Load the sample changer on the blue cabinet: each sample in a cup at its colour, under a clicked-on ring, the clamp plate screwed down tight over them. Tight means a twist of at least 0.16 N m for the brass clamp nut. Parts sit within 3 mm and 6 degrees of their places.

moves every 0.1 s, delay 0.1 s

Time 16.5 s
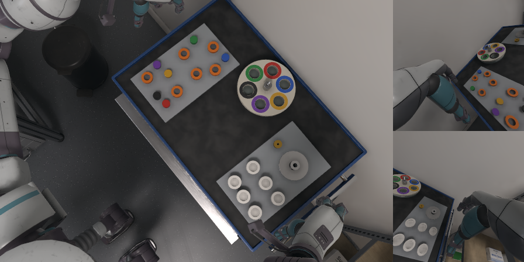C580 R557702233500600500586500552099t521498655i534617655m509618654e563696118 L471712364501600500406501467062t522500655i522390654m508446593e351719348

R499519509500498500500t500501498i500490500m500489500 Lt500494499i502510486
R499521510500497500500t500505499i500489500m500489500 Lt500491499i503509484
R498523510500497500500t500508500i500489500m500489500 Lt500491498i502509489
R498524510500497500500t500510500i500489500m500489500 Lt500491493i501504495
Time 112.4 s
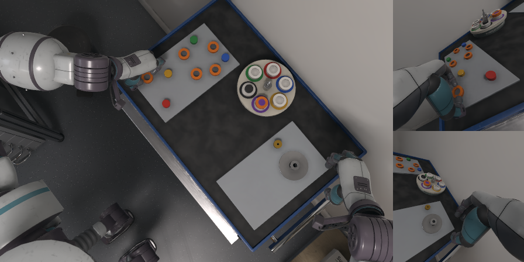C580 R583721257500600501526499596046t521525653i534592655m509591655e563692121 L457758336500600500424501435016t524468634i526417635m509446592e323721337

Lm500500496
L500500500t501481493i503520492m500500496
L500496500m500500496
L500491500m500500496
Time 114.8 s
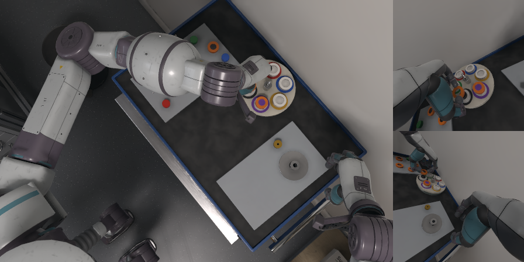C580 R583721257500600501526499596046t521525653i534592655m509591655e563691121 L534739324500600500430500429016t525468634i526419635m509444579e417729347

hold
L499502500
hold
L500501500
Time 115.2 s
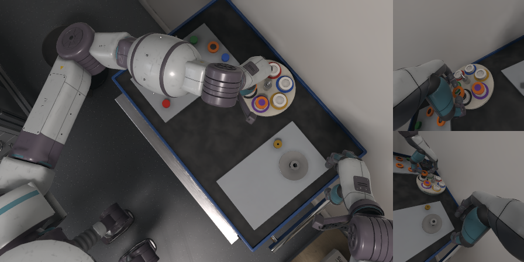C580 R583721257500600501526499596046t521525653i534592655m509591655e563691121 L534740324500600500430500429016t525468634i526419635m509444579e417729347

hold
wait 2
L501503500501500502500
L501506499501500505500
L501509499500500505500
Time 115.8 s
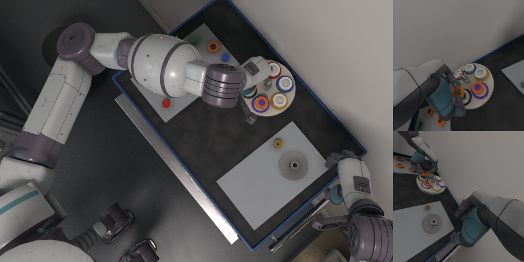C580 R583721257500600501526499596046t521525653i534592655m509591655e563691121 L535741324499600501430499429016t525468634i526419635m509444579e417730347

L501509500499500503500
L500507501498500501500
L499504501498500499500
L498503501497500497500
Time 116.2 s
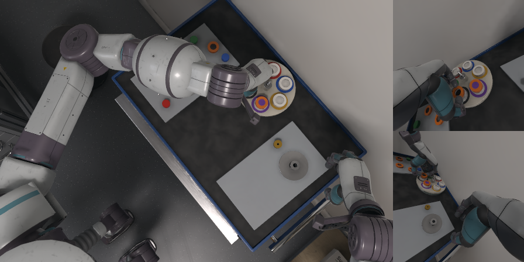C580 R583721257500600501526499596046t521525653i534592655m509591655e563691120 L535744324495600499430495429016t525468634i526419635m509444579e419730346

L498503501496500496500
L499504502496500496500
L500504502496500496500
hold
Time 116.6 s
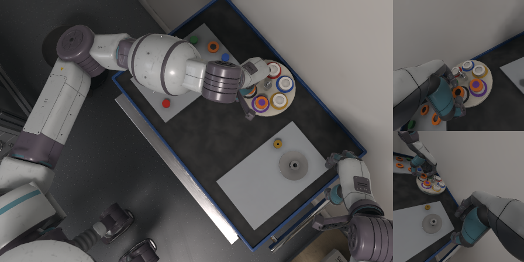C580 R583721257500600501526499596046t521525653i534592655m509591655e563691120 L534746324499600494429496429016t525468634i526419635m509444579e416733347

L500501499
hold
hold
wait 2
L500505500
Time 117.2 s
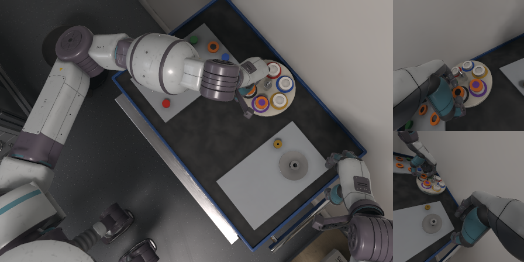C580 R583721257500600501526499596046t521525653i534592655m509591655e563691121 L534746324501600492429496429016t525468634i526419635m509444579e414734347

L500510500e496502501
L500513500
L500514501
L500510501
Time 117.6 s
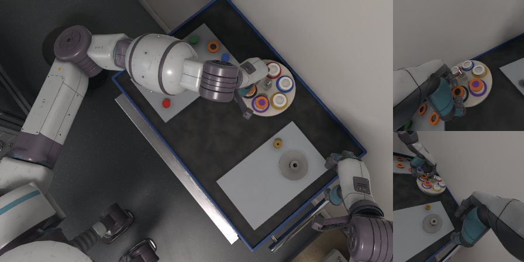C580 R583721257500600501526499596046t521525653i534592655m509591655e563692121 L534747324502600492429496429016t524467633i526418635m509444579e414734347

L500505501
L500500501
L500496500
L500494500
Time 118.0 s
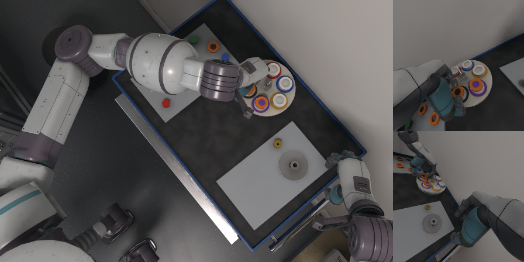C580 R583721257500600501526499596046t521525653i534592655m509591655e563692120 L534746324501600492429495429016t524467634i526419635m509444579e414734347

hold
hold
hold
hold
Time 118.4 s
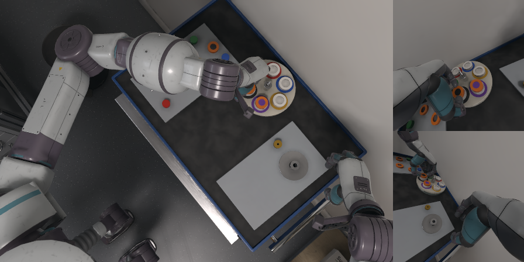C580 R583721257500600501526499596046t521525653i534592655m509591655e563692121 L534745324501600492429495429016t524467634i526419636m509444579e414733347

L500502500t501490496i502510496
L500504500t500499500i500501500
L500504500500501500500t500501500i500499500
L500502501500502500500
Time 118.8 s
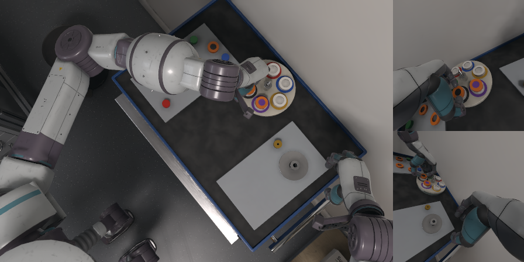C580 R583721257500600501526499596046t521525653i534592655m509591655e563692121 L534746324501600492429496429016t524468634i526418636m509444579e414734347

L500501501t500502500i500499500
L500500500t500502500i500499500
L500498500t500506501i499495499m500500501
L500496500t500507500i499492499m500501506
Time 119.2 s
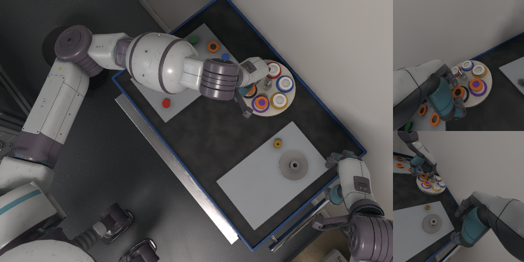C580 R583721257500600501526499596046t521525653i534592655m509591655e563692121 L534746324501600492428495431019t524470634i526416636m509444579e414734347

L500493500t500504499i499494499m500502509
L498490502t500500499m500502509
L490491510501502500500m500500507
L481494520501505500500i500501500m500500505e474496507
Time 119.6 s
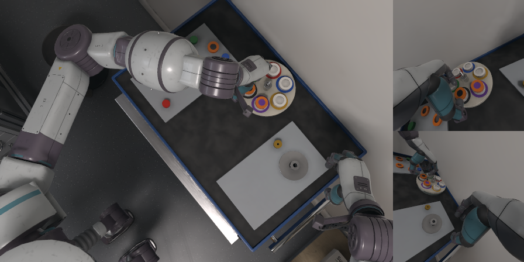C580 R583721257500600501526499596046t521525653i534592655m509591655e563692121 L534743325501600492428496431026t524474633i525410635m509446589e414733347

L471499530501508500500e459499509
L464502537501511499500m500500502e449500509
L461505541502513500500
L460506542502514500500
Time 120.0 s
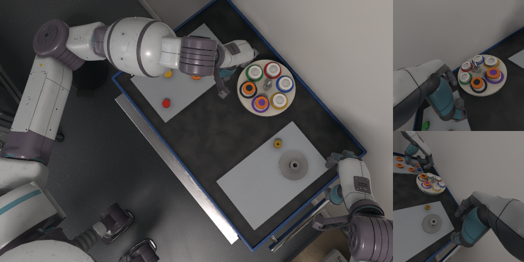C580 R583721257500600501526499596046t521525653i534592655m509591655e563691120 L521743338501600495420497441025t524474633i525411635m509446593e399732350

L461506541502514500500
L461508540502514500500
L462509539502513500500e452498498
L465510536501511500500e457496497
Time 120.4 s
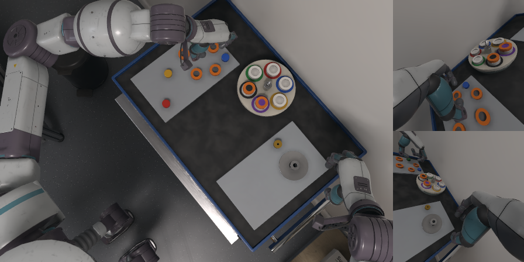C580 R583721257500600501526499596046t521525653i534592655m509591655e563692120 L505746355500600498409499458025t524474633i525411635m509446593e378733351

L471510530501508500500
L479511522501506500500
L487511514
L494510507
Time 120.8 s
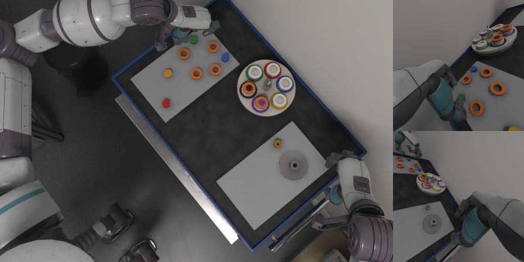C580 R583721257500600501526499596046t521525653i534592655m509591655e563692121 L494750366500600500405500469025t524474633i525411635m509446593e363733350

L498507502500500500500
L500504500
hold
hold
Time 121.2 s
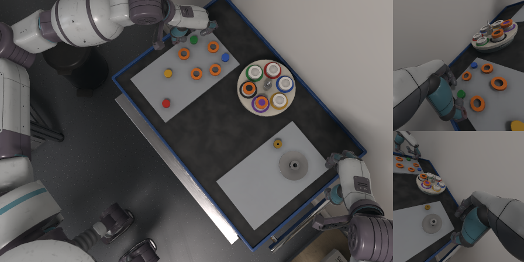C580 R583721257500600501526499596046t521525653i534592655m509591655e563692121 L493752367500600500405500469025t524474633i525411635m509446593e361733349

L500500500
hold
L500501500t500498500i500501500
L501504501t500499500i500501500
L502508501t500495499i501504499m500500498
L502511501t500499500i500501500m500499500
L501512501t500499500i500501500
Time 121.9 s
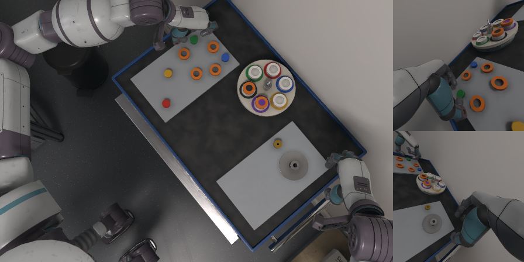C580 R583721257500600501526499596046t521525653i534592655m509591655e563692121 L494754367500600500405500469023t524472633i525412635m509446593e361734349

L500510501t500494499i501506499m500500498
L500506500500501500500t499500500i500501501m500500501
Lt500499500i500501500m500501500
L500501500t500502501i500497501m500500502
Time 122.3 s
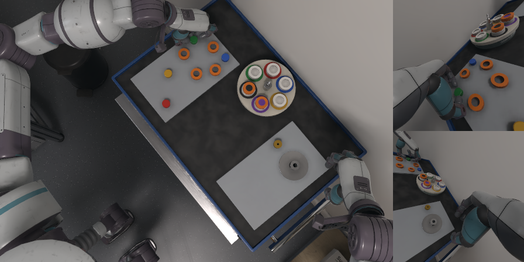C580 R583721257500600501526499596046t521525653i534592655m509591655e563692121 L494758368500600500405500469017t524468633i526416634m509445591e360735349

Li500499500
hold
Lt500498500i500501500
Lt500495500i500505501
Lt500492500i501508501
Lt500490500i501510500
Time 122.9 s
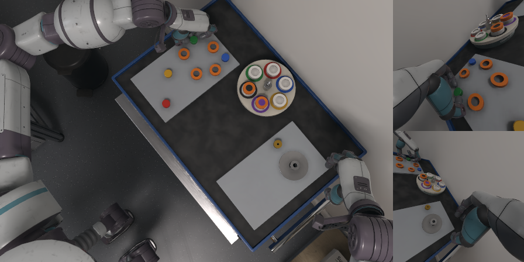C580 R583721257500600501526499596046t521525653i534592655m509591655e563692121 L494758368500600500405500470015t524467634i526417635m509445593e360735349

Lt500492500i501506500
Lt500503499i500503499m500500499
Lt501498496i502508495m500500497
Lt501492494i502513492m500501496
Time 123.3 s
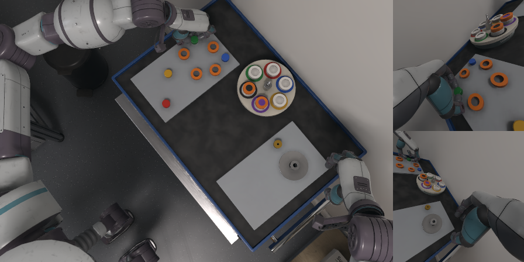C580 R583721257500600501526499596046t521525653i534592655m509591655e563692121 L494758368500600500405500470010t524464634i526422636m509445593e360735349

Lt501487494i502512493m500500496
L500499500t501486495i502513495m500500496
L500498500m500500496
L500493500m500500496
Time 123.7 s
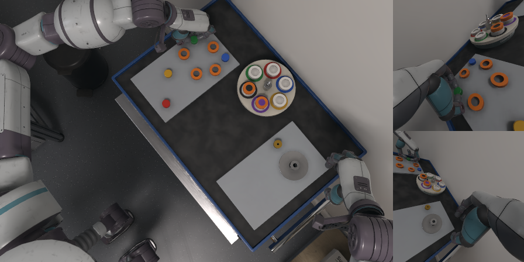C580 R583721257500600501526499596046t521525653i534592655m509591655e563692121 L494758368500600500405500470008t524463632i527424634m509446587e360735349

L501487499t502486495m500500496
L506478496
L513472491500499500500m500500496
L526472483e531493505
